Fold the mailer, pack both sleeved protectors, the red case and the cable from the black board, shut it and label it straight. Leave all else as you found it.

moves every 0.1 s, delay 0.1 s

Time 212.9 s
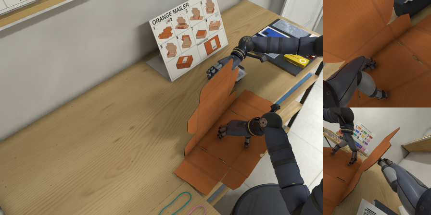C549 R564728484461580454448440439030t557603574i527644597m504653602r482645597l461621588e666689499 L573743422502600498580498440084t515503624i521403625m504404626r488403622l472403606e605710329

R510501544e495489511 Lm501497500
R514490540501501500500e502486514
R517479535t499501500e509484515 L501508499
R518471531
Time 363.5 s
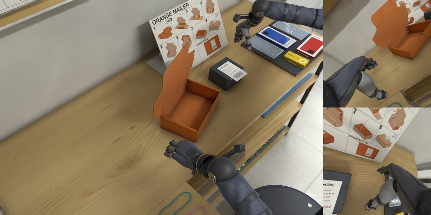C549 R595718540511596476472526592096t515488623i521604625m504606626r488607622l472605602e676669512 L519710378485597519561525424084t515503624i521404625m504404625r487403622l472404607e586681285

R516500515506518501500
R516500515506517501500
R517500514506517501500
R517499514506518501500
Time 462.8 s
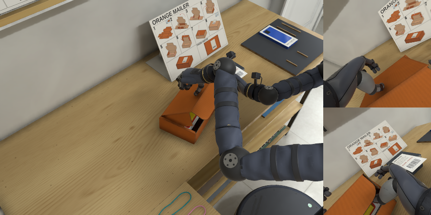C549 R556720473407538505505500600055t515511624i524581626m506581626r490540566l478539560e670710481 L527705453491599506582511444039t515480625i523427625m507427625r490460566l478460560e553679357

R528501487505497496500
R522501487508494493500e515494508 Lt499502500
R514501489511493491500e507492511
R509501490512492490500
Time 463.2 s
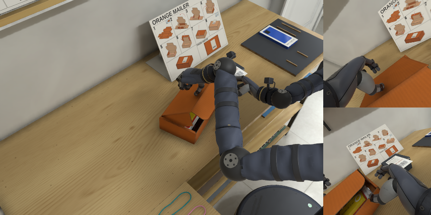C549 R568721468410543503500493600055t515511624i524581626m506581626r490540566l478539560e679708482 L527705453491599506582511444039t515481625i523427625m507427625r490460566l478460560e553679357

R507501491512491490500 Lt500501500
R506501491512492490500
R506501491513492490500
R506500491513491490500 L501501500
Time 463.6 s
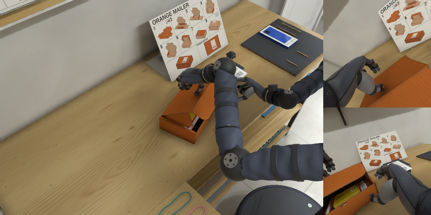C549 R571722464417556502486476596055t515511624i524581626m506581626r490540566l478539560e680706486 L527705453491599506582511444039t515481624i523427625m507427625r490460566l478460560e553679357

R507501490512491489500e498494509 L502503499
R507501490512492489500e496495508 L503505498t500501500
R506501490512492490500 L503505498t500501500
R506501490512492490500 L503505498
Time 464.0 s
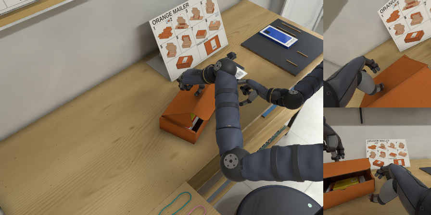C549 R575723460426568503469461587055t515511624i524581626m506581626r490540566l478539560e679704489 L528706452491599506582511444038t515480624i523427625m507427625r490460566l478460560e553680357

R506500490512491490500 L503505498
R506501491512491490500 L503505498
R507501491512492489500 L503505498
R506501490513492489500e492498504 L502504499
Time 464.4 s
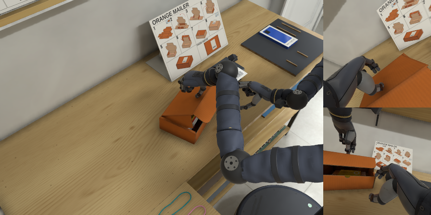C549 R578723456437577508452452573055t515511624i524581626m506581626r490540566l478539560e678702491 L529707452491599506582511444037t515479624i523427625m507427625r490460566l478460560e553681356

R505501488512491490500e491498503 L501503499t501503500
R505501488512492490500e491500501 Lt501503501
R504501487512492490500
R497501482511492490500 Lt501504501
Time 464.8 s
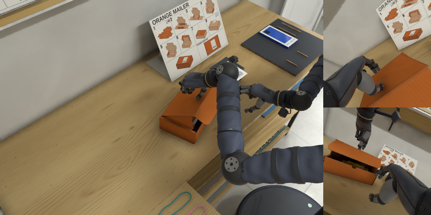C549 R581724451448584516436449557055t515511624i524581626m506581626r490540566l478539560e674702492 L529709451491599506582511444037t515479624i523427625m507427625r490460566l478460560e554682355

R488500474509493492500 L500500500
R478499468507496495500
R469498464e459516468
R473498471
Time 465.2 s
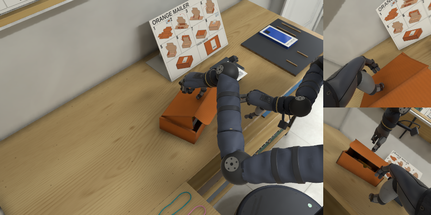C549 R577724441456586524425450543055t515511624i524581626m506581626r490540566l478539560e664707484 L529709451491599506582511444038t515479624i523427625m507427625r490460566l478460560e554682355

R487498486
hold
hold
hold
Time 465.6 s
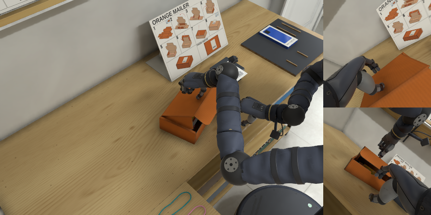C549 R569724433456586525425450542055t515511624i524581626m506581626r490540566l478539560e655710477 L529708451491599506582511444038t516480625i523427625m507427625r490460566l478460560e554682355

Lt500503500
R498501500
R492503504 L501501500
R486505509 L501502500
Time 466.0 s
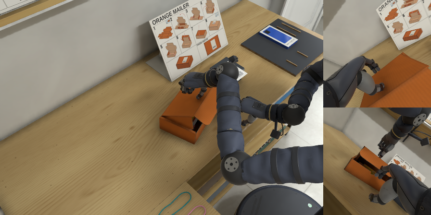C549 R569724433456586525425450542055t515511624i524581626m506581626r490540566l478539560e655710477 L529708451491599506582511444038t516480624i523427625m507427625r490460566l478460560e554682355

R484507510
R484509509
R483510510m500504500e493496503
R483509510500500500500m501506500e492496504 Lt500505501
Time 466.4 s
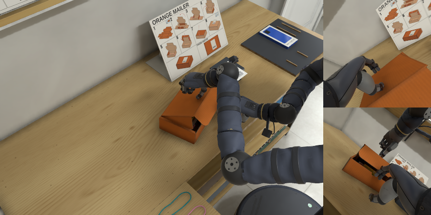C549 R563727437456587525425450542053t515511624i524581626m506577625r490540566l478539560e653709478 L530709451491599506582511444036t515478624i523427625m507427625r490460566l478460560e554682355

R482506511m501508500e492496503 Lt500507501
R482503510m501509500e492496502 L501502499
R489501506m500508501 L502504499t500507501
L503506498t500508501
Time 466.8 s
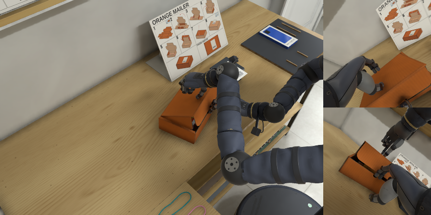C549 R556731441456587525425450542054t515511624i524581626m506580625r490540566l478539560e650707479 L530709451491599506582511444036t515478624i523427625m507427625r490460566l478460560e554682355

R499500501m500506501 L504507497
L505509497
L505510498
L504510498
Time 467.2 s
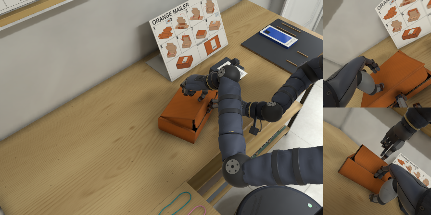C549 R555730442456586525425450542055t515511624i524581626m506582625r490540566l478539560e650707479 L531711450491599506582511444038t515480624i523427625m507427625r490460566l478460560e555683354

L503507498
hold
Lt499507501
hold
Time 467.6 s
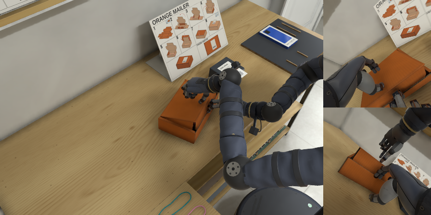C549 R555731442456586525425450542055t515511624i524581626m506581625r490540566l478539560e650707479 L532714450491599506582511444037t515479624i523427625m507427625r490460566l478460560e555685353

R500499500 L501503500
R503498499500499500500 L502508499
R507496498500497500500m500506500 L504513498t499508500
R513493495m500505500 L504514498
R518491491m500501500 L504513498
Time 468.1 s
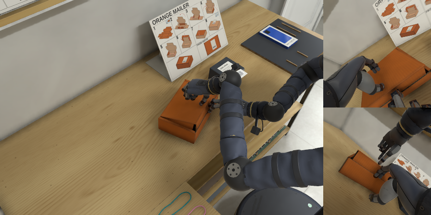C549 R556730441456586524424450541057t515511624i524581626m506585626r490540566l478539560e651707480 L533716449491599506582510444040t515482625i523427625m507427625r490460566l478460560e556686353

R520489489m500496500 L503513498t500503500
R519489489m500495500e505502499 L503514498t500502500
R512493493 L502514499t500501500
L501513499t501500500
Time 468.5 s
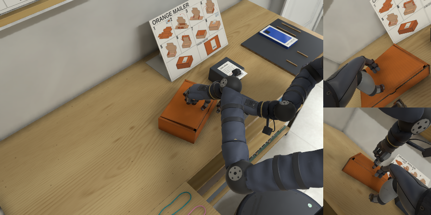C549 R565725437455586523424450540056t515511624i524581626m506584625r490540566l478539560e654708480 L534722449491599506582511444042t514484624i523427625m507427625r490460566l478460560e558689351

L501508500
L500503500t501499500
L500501500
Lt501498500
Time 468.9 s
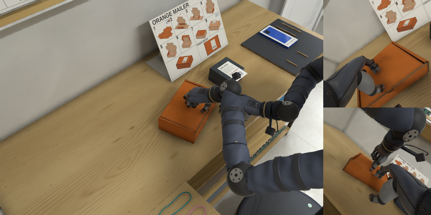C549 R565725437456586523424450540056t515511624i524581626m506582625r490540566l478539560e654708480 L535725448491599506582510444041t515483624i523427625m507427625r490460566l478460560e559690351

hold
hold
R512497519501503501500t500501500m500499500 L497488499500505501500t501497500m499501500e492491496
R523495538502507502500 L493477497499510502500t501487498i500505499m499506499r500499498l501500498
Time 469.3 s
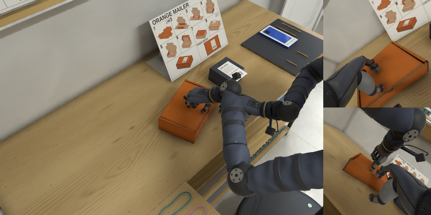C549 R566724437456586524424450541056t515511624i524581626m506582625r490540566l478539560e654708480 L535725448492599506582510443040t515481624i523427625m507427625r490460566l478460560e559690351

R528495545502509503500e531488526 L491480496498515503500t502476494i499511498m499511497r500500497
R528494544502509503500e530485525 L491491496498517503500t502471491i499515497m500514495r500500497l501500497
R527494544502509503500e531483524 L490496494498518503500t499508502i501497501m500496501r500500502l500500501
R527494544503509503500e532480523 L489497493498518503500i501492502r500500502
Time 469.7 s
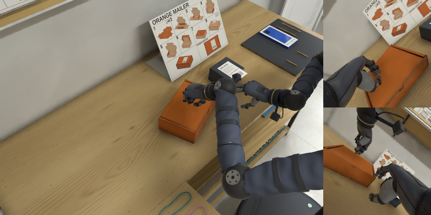C549 R578722457455584532432445549054t515512624i524581626m506582626r490540566l478539560e667703490 L531719446488599505566512426002t517456618i523439623m506439621r490460563l479460557e554684346

R527495544503509503500e531478521 L489497494498518503500
R527494544503510503500e529476520 L490498495498518503500r500500501
R528494544502510502500 L490498495497519503500
R525494541502509502500 L490498494497519502500
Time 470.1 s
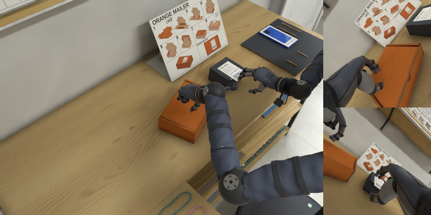C549 R590719477457580541442440555054t515512624i524581626m506581626r490540566l478539560e680693500 L526718444485599505542511410033t515477624i524429625m506429625r490460566l479460559e550679340

R515497525502505502500 L490497494498518502500
R505499508 L490497493498518503500
L489498493498518503500
L489498494498518503500
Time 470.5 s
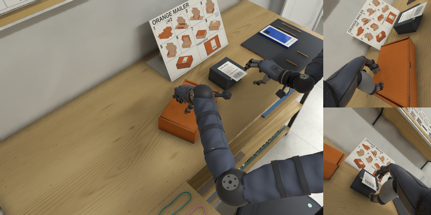C549 R595718486458579545447438558054t515512624i524581626m506581626r490540566l478539560e688685505 L522716441482598506515508402034t515478624i524429625m506429625r490460566l479460559e547673336

L490498495498518503500
L490497495497519503500
L490498494497519503500
L490497494498518503500
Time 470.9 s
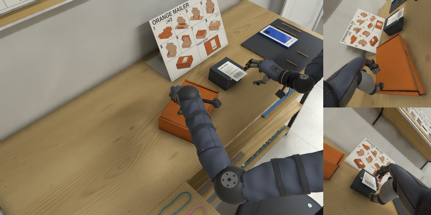C549 R595718486458579545447438558054t515512624i524581626m506581626r490540566l478539560e688686505 L517715439480598507487504401034t515478624i524429625m506429625r490460566l479460559e545669336

L490498494498518503500
L491498495498517503500
L494499497498511502500
L498499499
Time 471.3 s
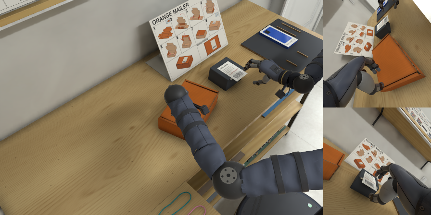C549 R595718486458579545447438558054t515512624i524581626m506581626r490540566l478539560e688686505 L513715436478597510463501407034t515478624i524429625m506429625r490460566l479460559e544667339

hold
hold
hold
hold
R500507501504500504500t500505500i500495500m500495500
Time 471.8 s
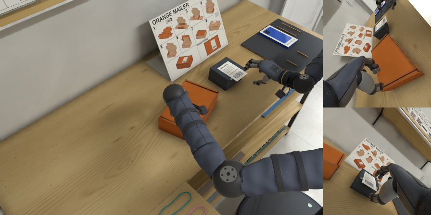C549 R595718486458579545447438558054t515512624i524581626m506581626r490540566l478539560e688686505 L513714436478597509461500408034t515478624i524429625m506429625r490460566l479460559e544667339

R501514502509501508500
R502517501511500510500t500505500i500495500m500495500
R501516501512500511500t500504500i500494500m500495500
R501516501512500510500t500504500i500494500m500495500e496512491
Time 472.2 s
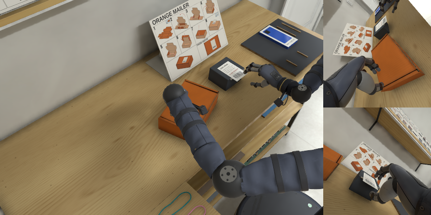C549 R595723487449566555455425549044t515517624i524576626m506576626r490540566l478539560e689689502 L513714436478597509461500408034t515478624i524429625m506429625r490460566l479460559e544667339

R500515502511500509500i500494500m500495500
R496509505506500506500t500504500i500494500m500495500
R493504509t500504500i500494500m500495500
R491501510t500504500i500494500m500494500
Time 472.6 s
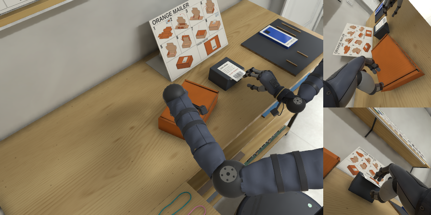C549 R594727489442553562464415539033t515521624i524568626m506570626r490540566l478539560e688693499 L513715436478597509461500408034t515478624i524429625m506429625r490460566l479460559e544667339

R491501510t500504500i500494500m500494500
R491501510t500504500i500494500m500494500
R492501510t500504500i500494500m500494500
R495500506t500504500i500494500m500494500
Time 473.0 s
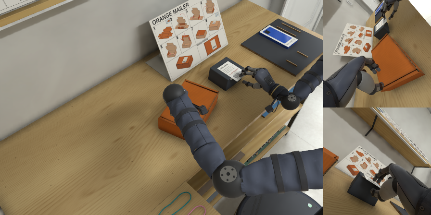C549 R590728494443553562464415539020t515526624i524561626m506562626r490540566l478539560e686693500 L513714436478597509461500408034t515478624i524429625m506429625r490460566l479460559e544667339

Rt500504500i500493500m500494500
Rt500505500i500493499m500494499
Rt500505500i500494499m500494499
Rt500505500i500498499m500495500
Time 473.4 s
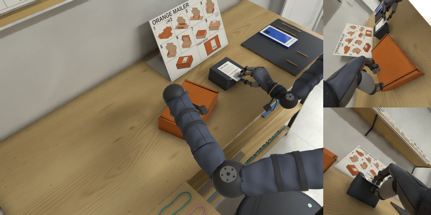C549 R589728495443553562464415539008t515531624i524554626m506555625r490540566l478539560e685693500 L513714436478597509461500408034t515478624i524429625m506429625r490460566l479460559e544667339

Rt500505500
Rt500505500m500501500
Rt500505500m500501499
Rt500502500m500497499
Rt500508497i498495498m499492497r500500499l501501499
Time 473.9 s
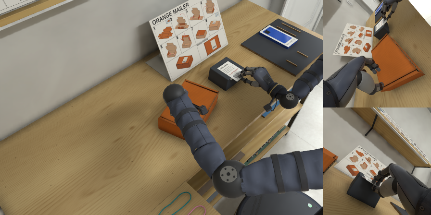C549 R589728495443553562464415539002t515537625i524553625m507554625r490540566l478539560e685693500 L513714436478597509461500408034t515478624i524429625m506429625r490460566l479460559e544667339

R500499500t501515494i497492497m499489496r500500497l501500497
R499494500t502521491i497490496m499487493l501500497
R500489500r500500497l501500497
R500486500t502518492r500500497l501500497
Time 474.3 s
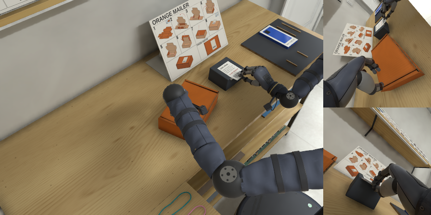C549 R589726495443553562464415539000t515539624i523551625m508552625r490540563l479539557e685692500 L513714436478597509461500408034t515478624i524429625m506429625r490460566l479460559e544667339

R501482499t502517493r500500497
R501476498r500500497l500500498
R501472499r500500497l500500498e500489509
R500471500
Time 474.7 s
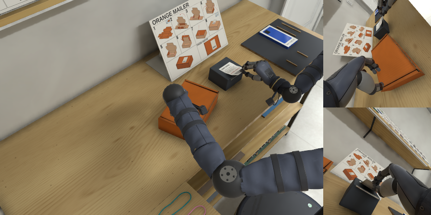C549 R589717494443553562464415539000t515540623i523551625m509550625r490540560l479539554e686690502 L513714436478597509461500408034t515478624i524429625m506429625r490460566l479460559e544667339

R498472500r500501498l500501498
R491474495500498500500
R482476488501496500500
R472485480501495501500r499501499l500501499
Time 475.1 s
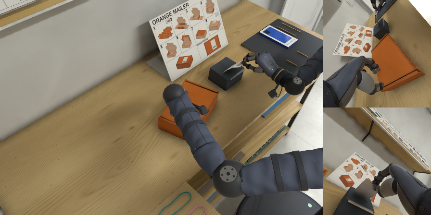C549 R586706493442553561463415539000t515540623i523551625m509550625r491540558l479540552e686686505 L513714436478597509461500408034t515478624i524429625m506429625r490460566l479460559e544667339

R465495475500494501500e470517490
R461500473500493500500e467516489
R461500474500492500500m497489494r500502499l500501500e468515488
R463501474500492500500e470514487
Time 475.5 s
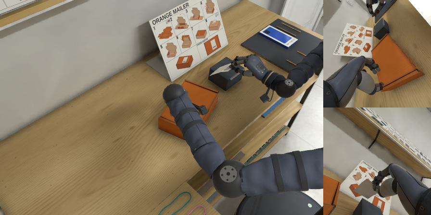C549 R570703482436553556460415535000t515540623i523551625m509550625r490541557l478541551e674693501 L513715436478597509461500408034t515478624i524429625m506429625r490460566l479460559e544667339

R464501474500493500500e470511487
R465502475500493500500
R465503476500493500500
R465503476499493500500
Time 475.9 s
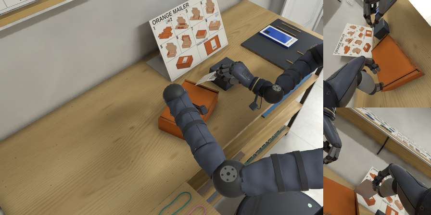C549 R555704470431553549457415530000t515540623i523551625m508550625r490543556l478542551e661698495 L513714436478597509461500408034t515478624i524429625m506429625r490460566l479460559e544667339

R465503476499493500500e471504487
R466503476500493500500e471501487
R468503477500493500500e474501487
R481501486
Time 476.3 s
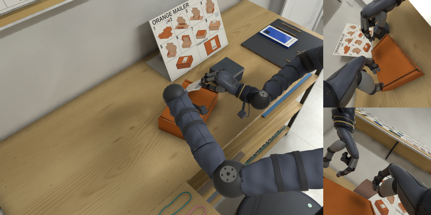C549 R539705459426553542454415526000t515540623i523551625m508550625r490543556l478542551e648700489 L513714436478597509461500408034t515478624i524429625m506429625r490460566l479460559e544667339

R494500496
hold
hold
hold
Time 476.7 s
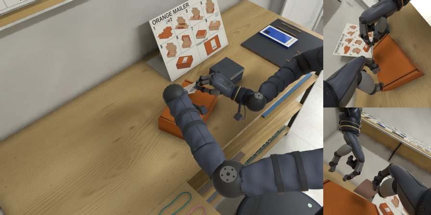C549 R536705457425553540453415525000t515540623i523551625m508550625r490543556l478542551e644701486 L513714436478597509461500408034t515478624i524429625m506429625r490460566l479460559e544667339

hold
R500501500t503516494m497488494
R501503500
R500508501m499490495
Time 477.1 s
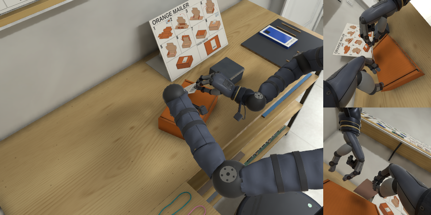C549 R536706457425553540453415525000t515540623i523551625m504549625r490543556l478542551e644701486 L513715436478597509461500408034t515478624i524429625m506429625r490460566l479460559e544667339

R500513501t503517493m503498499
R502514498
R506514496t501517493m500494496 L501500502
R508512496 L504500512
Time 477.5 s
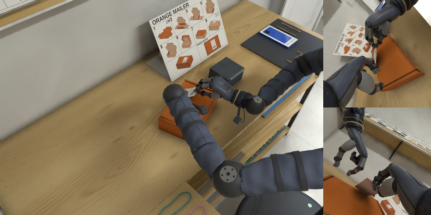C549 R536711457425553540453415525000t516540623i523551625m505550625r490543556l478542551e645702485 L513715436478597509461500408034t515478624i524429625m506429625r490460566l479460559e544667339

R509512496499500499500i498490496m500491495 L508501523
R508512497499500497500 L511501529
R507513497498500496500e503501500 L511502530
R506514497497500495500 L510502529
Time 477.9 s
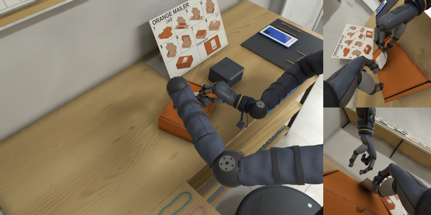C549 R540717455427556539451417526000t517540623i523551625m507549625r490543556l478542551e648704484 L516715447478597509461500408034t515478624i524429625m506429625r490460566l479460559e545667347

R504514497496500493500t500517494m498491495 L510502528e504496526
R503514498496500492500 L510504526
R502513498496500493500 L509507524
R501509499t500516493m501493496 L508514520
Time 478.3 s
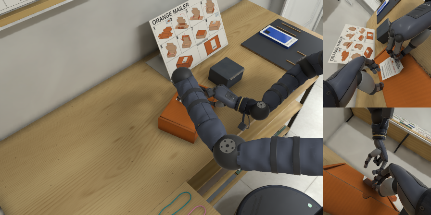C549 R542723454433565536443424530000t516540624i523551625m504549625r490543556l478542551e649704484 L520717459478597509461500408034t515478624i524429625m506429625r490460566l479460559e547666358

L506516516
R500501501500500499500 L503511509
Rt499518492i498492496m499491495
hold
